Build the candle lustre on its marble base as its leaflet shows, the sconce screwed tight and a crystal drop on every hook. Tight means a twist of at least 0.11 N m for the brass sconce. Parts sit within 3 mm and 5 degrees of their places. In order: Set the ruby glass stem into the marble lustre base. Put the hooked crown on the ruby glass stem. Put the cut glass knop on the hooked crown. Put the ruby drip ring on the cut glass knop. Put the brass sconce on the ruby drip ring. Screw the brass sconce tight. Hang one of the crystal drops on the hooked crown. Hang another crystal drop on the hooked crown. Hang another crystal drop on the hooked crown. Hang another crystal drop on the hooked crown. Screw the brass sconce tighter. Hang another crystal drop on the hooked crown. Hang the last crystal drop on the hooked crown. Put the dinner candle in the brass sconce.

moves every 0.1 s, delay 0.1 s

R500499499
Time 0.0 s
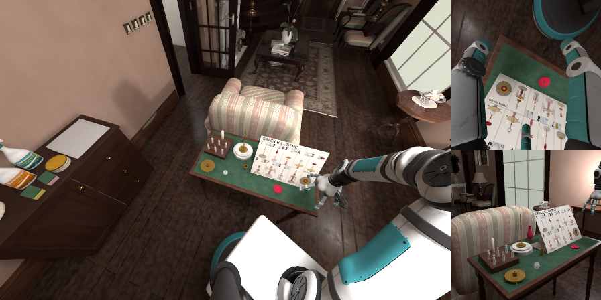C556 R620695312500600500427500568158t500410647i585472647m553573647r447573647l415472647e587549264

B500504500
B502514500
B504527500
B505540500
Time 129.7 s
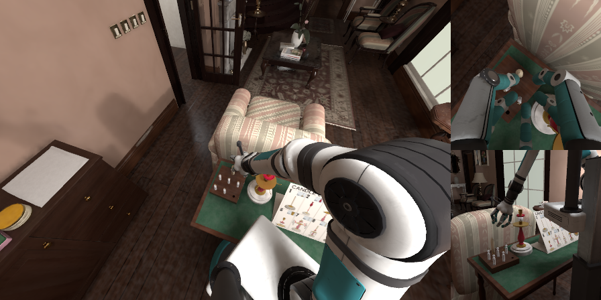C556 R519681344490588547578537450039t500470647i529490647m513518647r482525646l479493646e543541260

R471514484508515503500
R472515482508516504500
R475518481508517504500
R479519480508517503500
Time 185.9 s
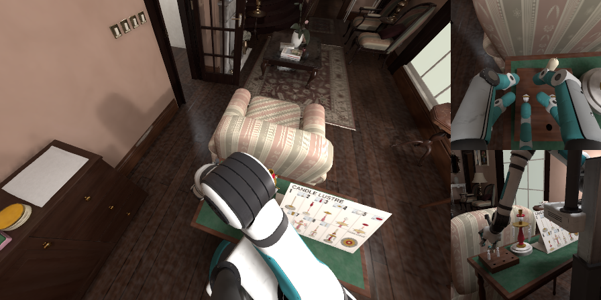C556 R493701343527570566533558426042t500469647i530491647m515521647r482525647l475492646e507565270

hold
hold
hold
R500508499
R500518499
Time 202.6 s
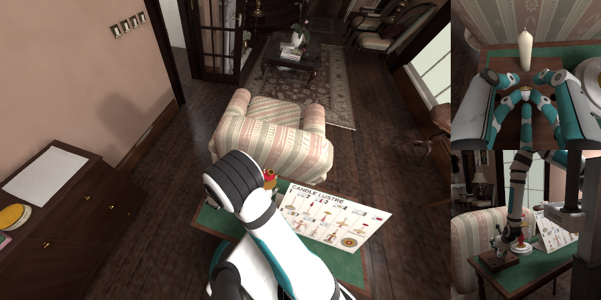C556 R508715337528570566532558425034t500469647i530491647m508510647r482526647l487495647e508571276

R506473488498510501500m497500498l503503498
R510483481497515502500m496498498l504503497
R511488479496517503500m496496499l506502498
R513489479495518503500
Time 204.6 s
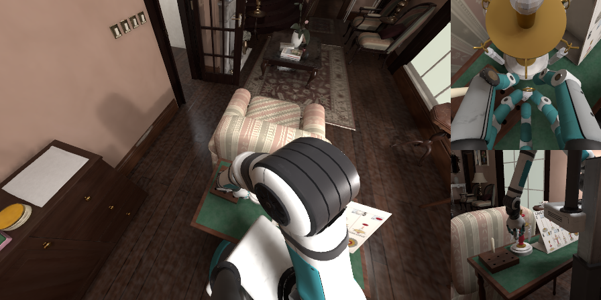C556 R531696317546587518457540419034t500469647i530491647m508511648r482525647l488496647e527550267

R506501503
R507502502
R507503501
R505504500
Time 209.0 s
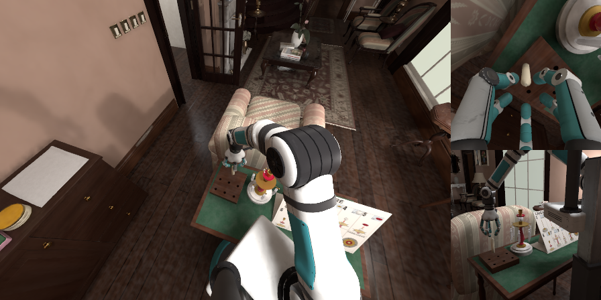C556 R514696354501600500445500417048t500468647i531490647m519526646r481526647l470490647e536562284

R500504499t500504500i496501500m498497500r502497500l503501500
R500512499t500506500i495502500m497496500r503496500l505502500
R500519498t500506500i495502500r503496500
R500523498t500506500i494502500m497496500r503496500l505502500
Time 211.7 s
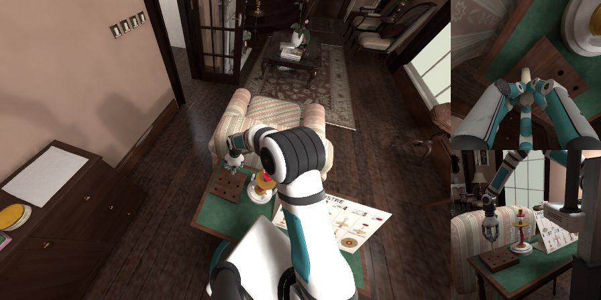C556 R514704353501600500445500417016t500488647i513496647m510514647r489515647l486495646e535566287

R509454493
R515453488
R519453486
R520453486
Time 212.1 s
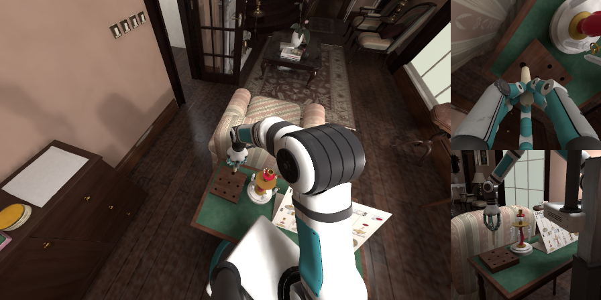C556 R517686351500600501445500416016t500488647i513496647m510514647r489515647l486495646e540554278

R520453486
R521453485
R522454484t500515491m487482486r514481486l519508487
R522455484
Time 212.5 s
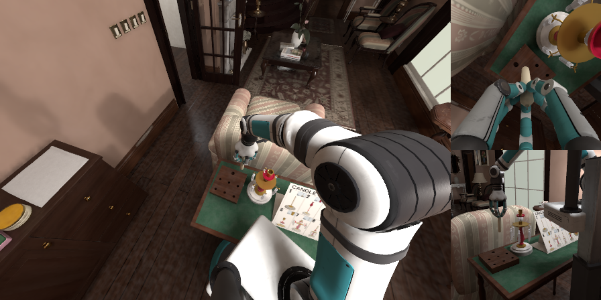C556 R526666345499600501445500417016t500488647i513496647m510514647r489515647l486495646e546543264

R523455483
R524456483
R526458482
R528461480
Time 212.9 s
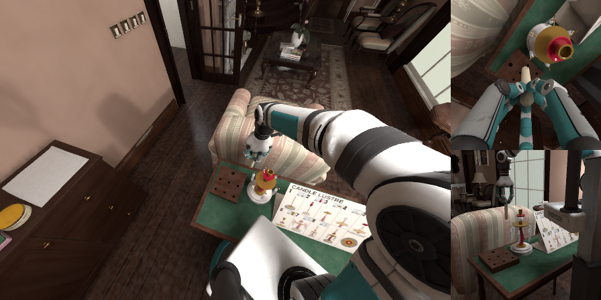C556 R536646338499600501445500417016t500488647i513496647m510514647r490515647l486496646e552535249

R531466478
R533474477
R528487480
R520499485
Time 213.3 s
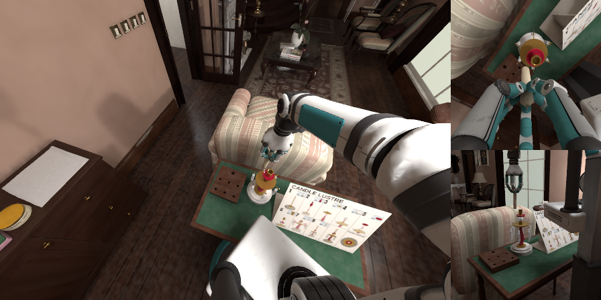C556 R549632330499600501445500417016t500488647i513496647m510514647r490515647l486496646e556532234

R510503493i479508485l519509487
R503501497
hold
hold
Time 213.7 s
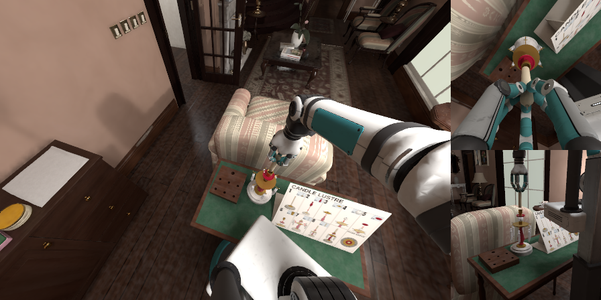C556 R554632326500600500445500417016t500488647i513496647m510514647r490515647l486496646e556531231

R502504499
R503508499
R502509499
R501507499
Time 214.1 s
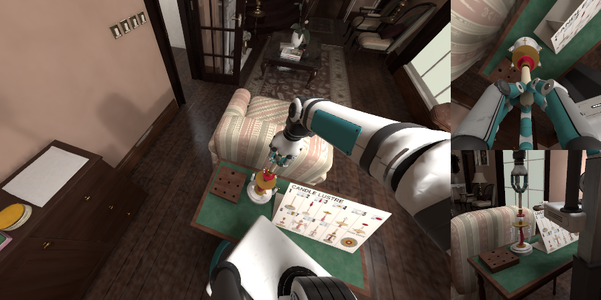C556 R555634326500600500445500416016t500488647i513496647m510514647r490515647l486496646e556531232

R500506498
R500505498
hold
R501500499
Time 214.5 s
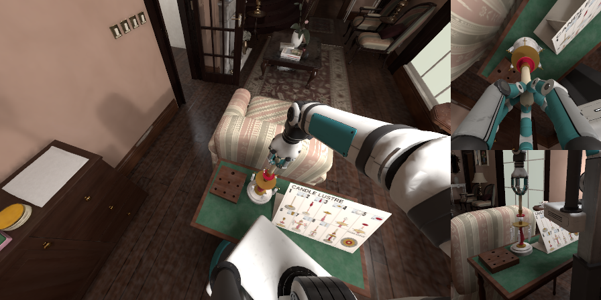C556 R555637326500600500445500417016t500488647i513496647m510514647r490515647l486496646e556531233

hold
hold
R500503500
R501508501
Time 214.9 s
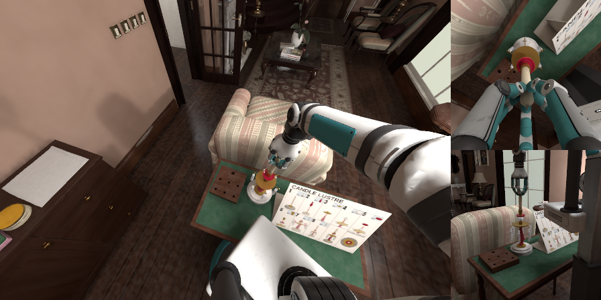C556 R555638326500600500445500417016t500488647i513496647m510514647r490515647l486496646e556531233

R501509501
R501507500
R500504499
hold
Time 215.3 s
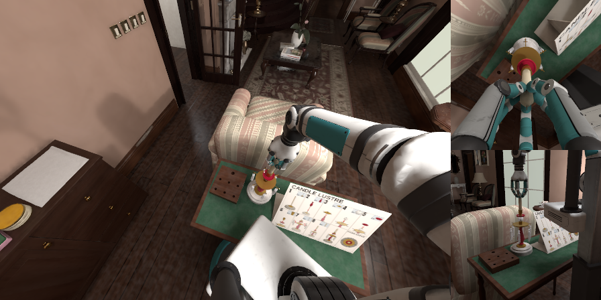C556 R555641326500600500445500417016t500488647i513496647m510514646r490515647l486496646e556532236

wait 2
Rt500508496i489504494m493490494r507489494l510505494
Rt500501500i499500500m500499500r500499500l501500500
Rt500499500i501500500m500501500r500501500l499500500
hold
Rt500499499i500500499m500500499r500500499l500500499
Ri501500499m500500499r499500499l499500499
Rt500495499i504498499m503503499r497503499l496499499
Rt500491499i509497499m506507499r495507499l491497499
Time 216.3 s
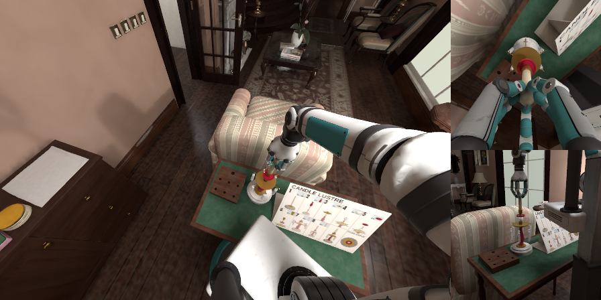C556 R555642326500600500445500417021t500485647i516495647m511516647r488517647l483495647e556532236

Rt500491500i508497500m505507500r496506500l493497500
Ri505498501m502504501r498503501l496498501
Rm500500501r500499501
Rm499498500r502498500
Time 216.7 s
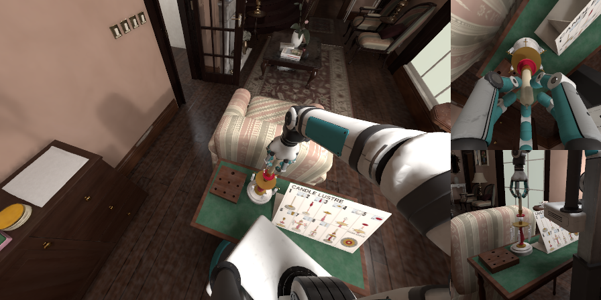C556 R555642326500600500445500417037t500475647i524493647m516523647r484522647l476492646e556532236

Rm498497500
Rm499498500
Rr500499500
Ri499500499r500499500
hold
R501494498t500497500i503499500m502503500r498503500l497499500
R501484498t500493500i507498500m504506500r496506500l494498500
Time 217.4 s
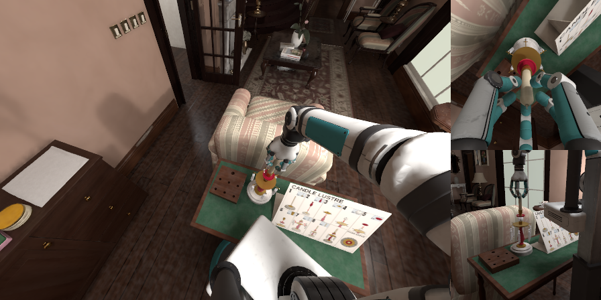C556 R555642326500600500445500417033t500475647i523492646m515520647r485520647l476492647e556532236

R501472499t500490500i510497500m506508500r494508500l491497500
R502463500t500489500i511497500m506509500r493509500l489497500
R509462502t500489500i511496500m507509500r493509500l489497500
R520467506t500489500i511496500m507510500r493509500l489496500
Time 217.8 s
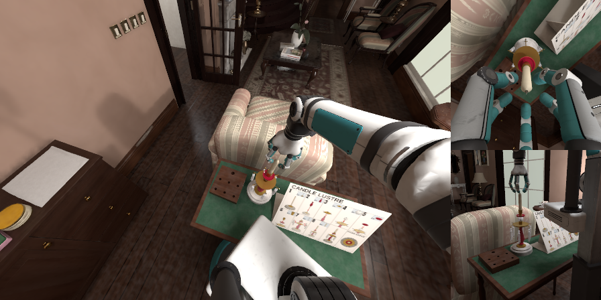C556 R555631327500600500445500417052t500465647i532490646m520527647r480527647l468489647e556531231

R528473510t500489500i511496500m507510500r493510500l489496500
R532477511t500489500i512496500m507510500r493510500l489496500
R530482510t500489500i512496500m507509500r493510500l489496500
R523487507t500491500i510497500m506508500r494508500l490497500
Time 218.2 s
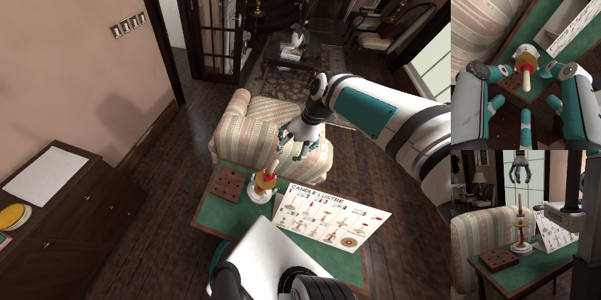C556 R566618331499600500445500416080t500451647i545485647m528539647r472539647l455485647e557531232

R514492503
hold
R501499499
hold
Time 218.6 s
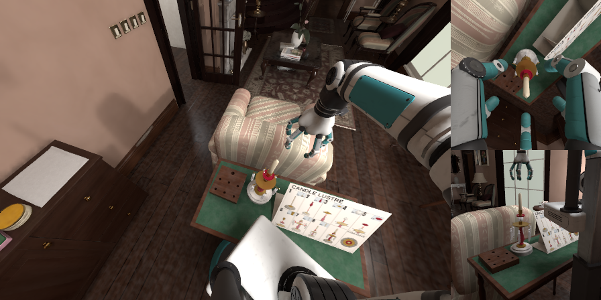C556 R573615333500600500445500416099t500442647i555482647m534546647r466546647l445482647e558532234

hold
hold
hold
hold
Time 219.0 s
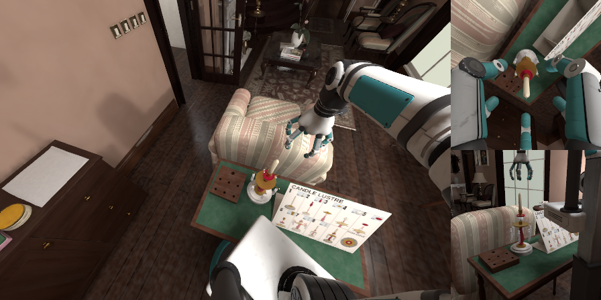C556 R573615333500600500445500417099t500442647i555482647m534546647r466547647l445482647e558532234

hold
hold
hold
hold
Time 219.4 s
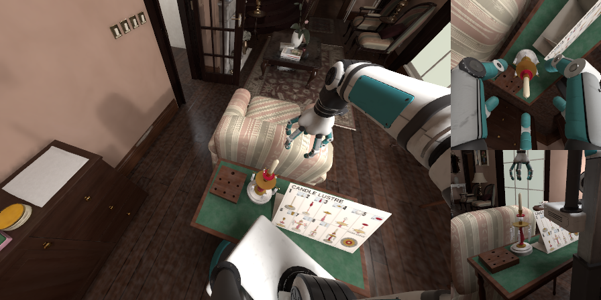C556 R573615333500600500445500417099t500442647i555482647m534546647r466547647l445482647e558532234

done
